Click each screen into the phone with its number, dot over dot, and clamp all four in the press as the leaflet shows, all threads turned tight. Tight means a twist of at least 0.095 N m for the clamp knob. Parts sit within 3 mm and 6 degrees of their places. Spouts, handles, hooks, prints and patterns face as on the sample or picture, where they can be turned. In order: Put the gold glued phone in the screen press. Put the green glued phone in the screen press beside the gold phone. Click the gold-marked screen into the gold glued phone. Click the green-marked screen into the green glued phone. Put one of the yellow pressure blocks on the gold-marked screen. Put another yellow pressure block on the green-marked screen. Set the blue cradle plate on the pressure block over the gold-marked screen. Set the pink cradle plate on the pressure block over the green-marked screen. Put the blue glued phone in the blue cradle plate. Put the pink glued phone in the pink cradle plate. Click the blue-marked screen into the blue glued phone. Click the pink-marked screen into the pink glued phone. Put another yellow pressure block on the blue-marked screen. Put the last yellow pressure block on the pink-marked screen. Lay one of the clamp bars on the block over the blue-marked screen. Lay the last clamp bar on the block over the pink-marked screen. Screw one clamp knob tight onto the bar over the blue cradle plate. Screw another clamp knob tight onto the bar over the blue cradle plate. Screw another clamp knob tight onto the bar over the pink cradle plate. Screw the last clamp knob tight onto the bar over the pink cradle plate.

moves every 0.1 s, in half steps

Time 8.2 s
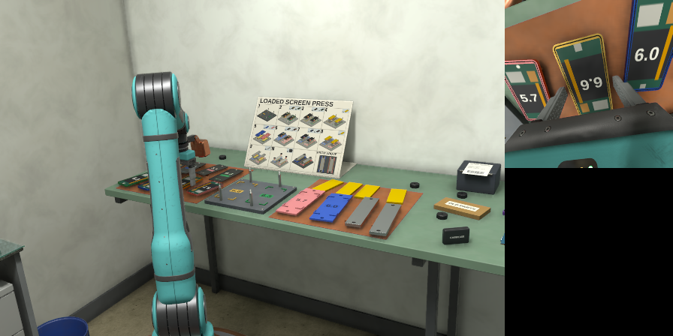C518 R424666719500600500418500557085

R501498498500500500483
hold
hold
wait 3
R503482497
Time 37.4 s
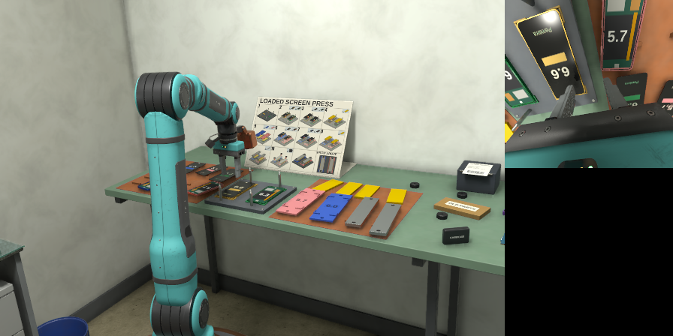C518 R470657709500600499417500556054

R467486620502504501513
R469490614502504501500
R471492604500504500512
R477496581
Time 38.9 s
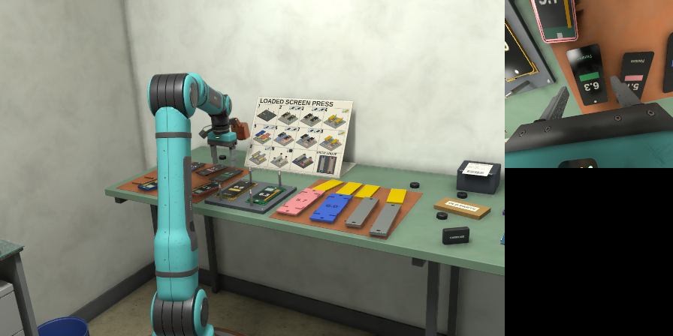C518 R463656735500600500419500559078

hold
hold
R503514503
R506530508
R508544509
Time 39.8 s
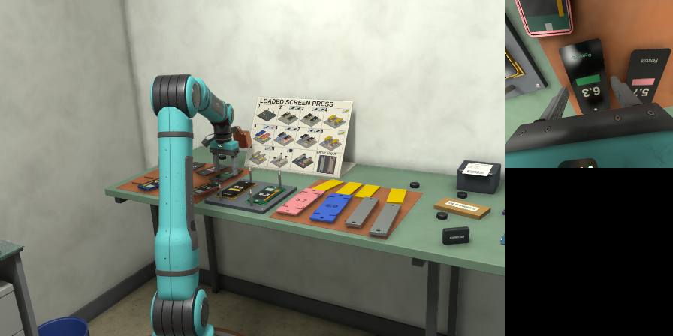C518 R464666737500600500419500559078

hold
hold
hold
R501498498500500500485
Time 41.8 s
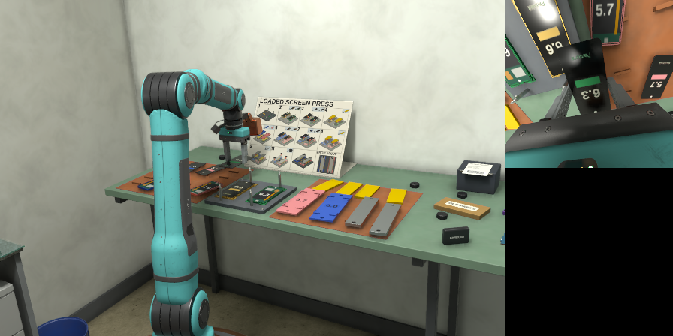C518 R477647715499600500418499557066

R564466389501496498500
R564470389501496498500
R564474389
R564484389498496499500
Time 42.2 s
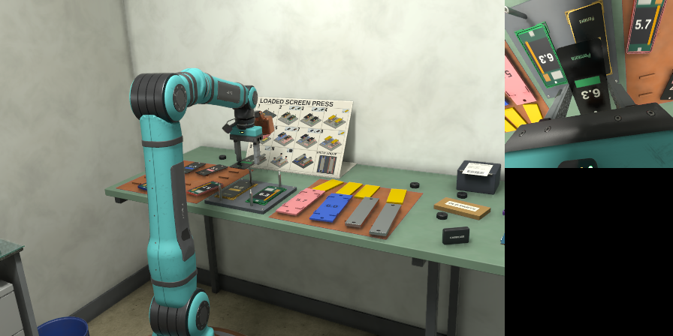C518 R489642695500600501417499555066

R564496389498496499500
R560522392498496499500
R555546402
R542572426498498499500
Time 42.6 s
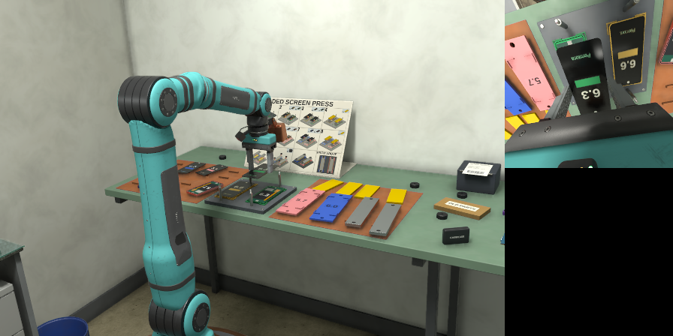C518 R499647677499600501416499554066

R529586453
R515580475
R506562489
R499532496
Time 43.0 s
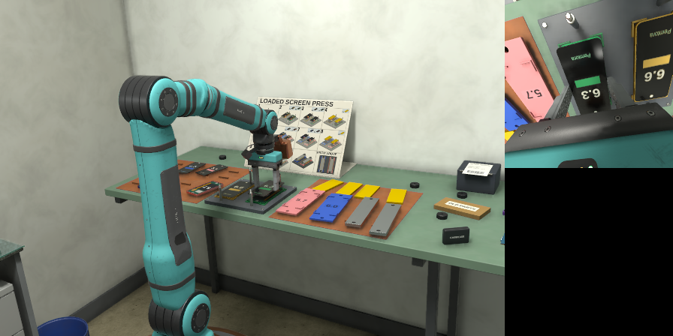C518 R502660673500600500415500553066

hold
hold
R498498499
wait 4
R496498499
hold
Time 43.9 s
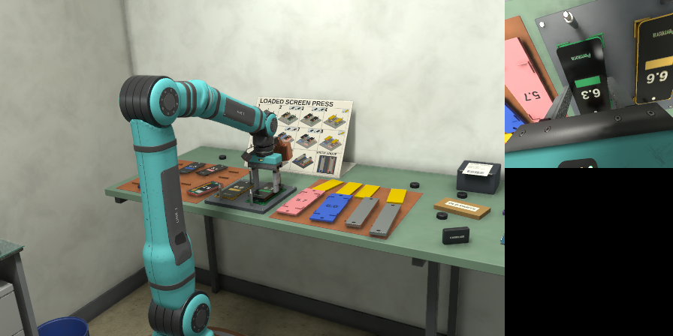C518 R502661673500600500415500553066

hold
hold
R500506500
R500512500
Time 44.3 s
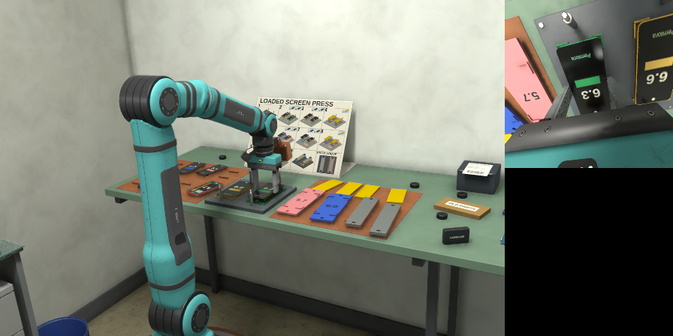C518 R502662673500600500415500553066

R500516500
R499514497
R499508497
hold
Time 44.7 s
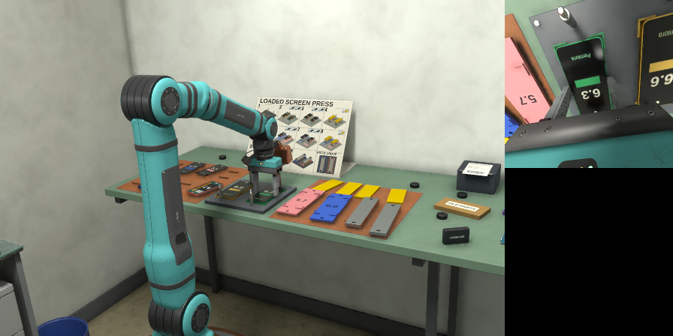C518 R502664673500600500415500553066

hold
R498500499500500500508
hold
hold
hold
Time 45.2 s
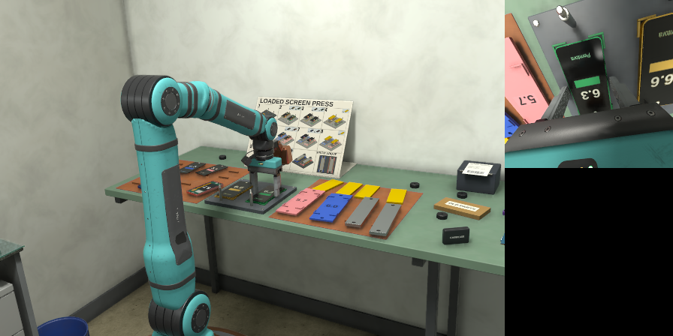C518 R502665673500600500415500553074

R499496497
R499488497
R499482497501500498464
R499482497
hold
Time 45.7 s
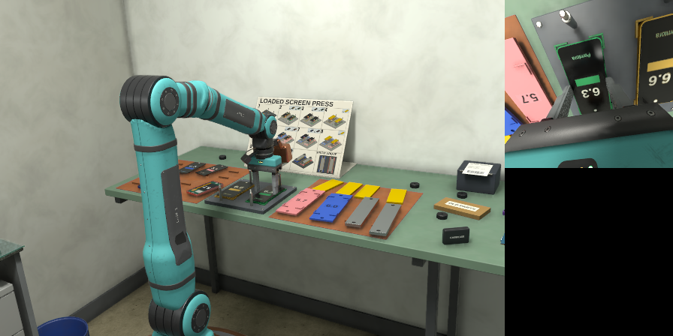C518 R502663673500600500415500553051

hold
R500498500
R500504500
R500512500
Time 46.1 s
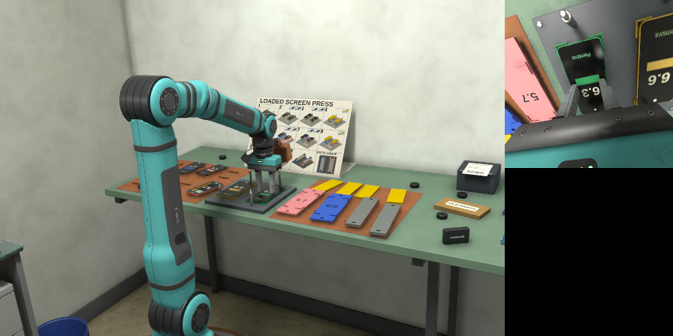C518 R502663673500600500415500553038

R499518497
R499520497
R499522497
R499528497
R499536497
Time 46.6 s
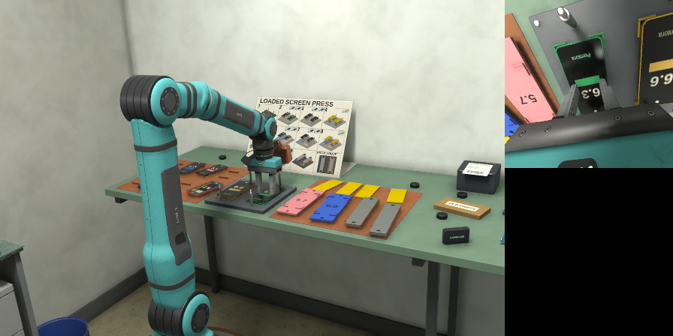C518 R502664673501600501415500553038

R499540497
R499542497
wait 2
R499522497
R501502498
R504488499
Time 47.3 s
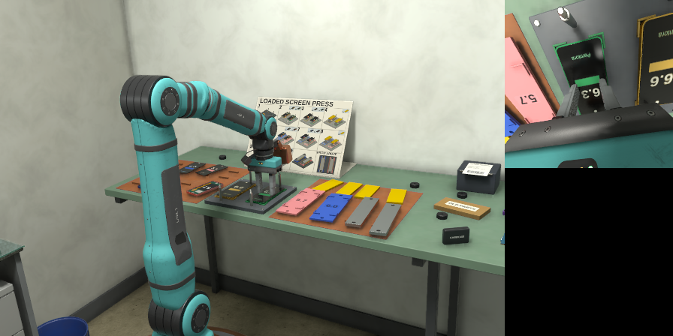C518 R502664673500600500415500553038

R514474503500502500500
R539464509500504500500
R566460516500508500500
R593472524500512500500
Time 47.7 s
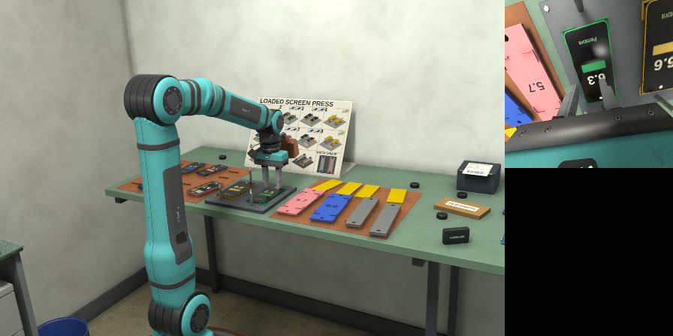C518 R510659675500600500417500556038

R607480528500516500506
R612488530500516500500
R614490531501516498512
R614492531501516498500
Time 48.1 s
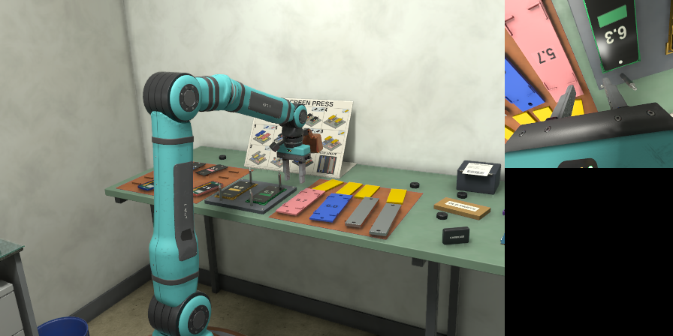C518 R530657681500600500423500564051

R612490530501516498506
R606492530500514500500
R597494527500512500506
R576498520501510498500
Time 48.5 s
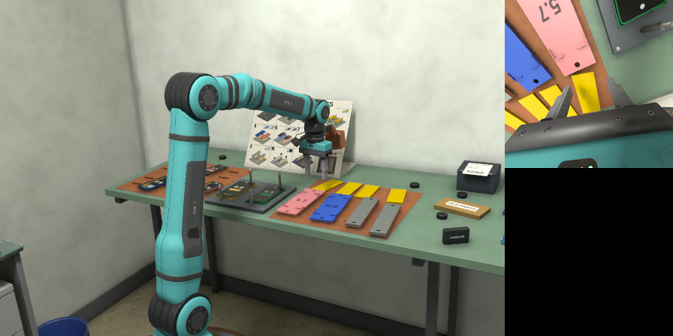C518 R548656686499600500429499570063

R550500513501508498500
R525500507
hold
hold
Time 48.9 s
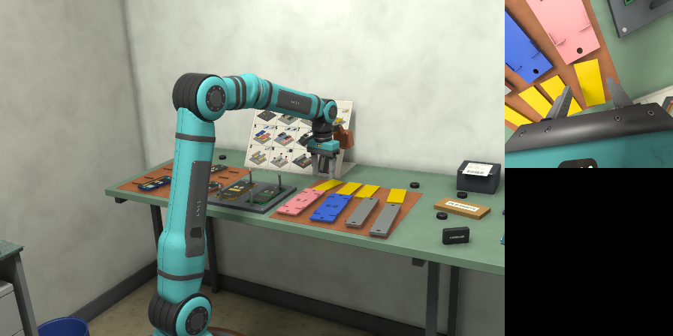C518 R553657688500600500431500572063

hold
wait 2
R498508499
R498522499
R498534499
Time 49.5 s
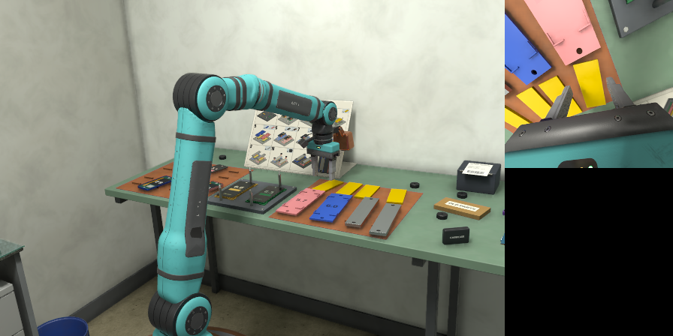C518 R553659688500600500431500572063

R498538499
R496534499
R496530499
R496526499
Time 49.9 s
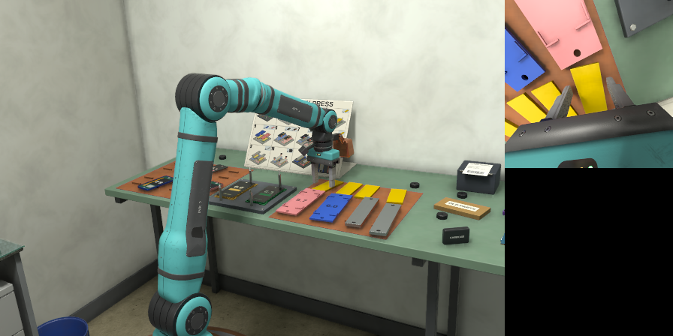C518 R553666688500600500431500572063

R499522497
R499514497
hold
hold
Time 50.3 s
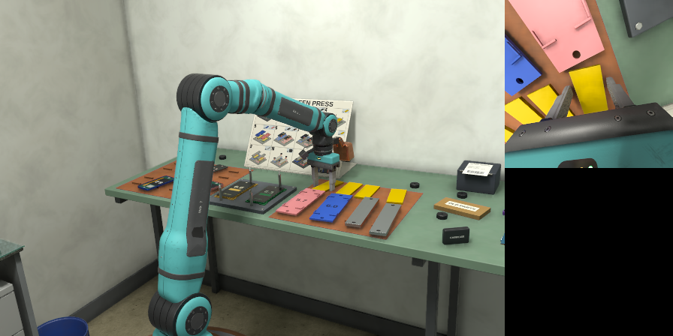C518 R553668688500600500431500572063

hold
R498498499500498500484
hold
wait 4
R501498503
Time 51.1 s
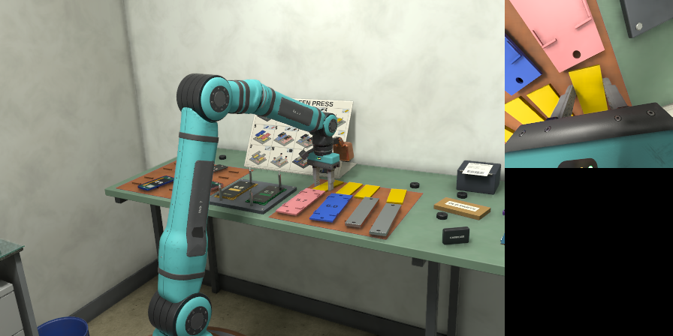C518 R553668688500600500430500572051

R502498505
hold
R500494500
R498478499
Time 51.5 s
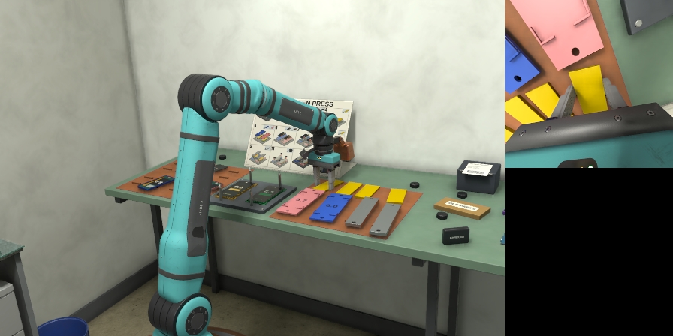C518 R554668688500600500430500571051

R492456497
R473428497
R448412497500496500500
R417410497500492500500
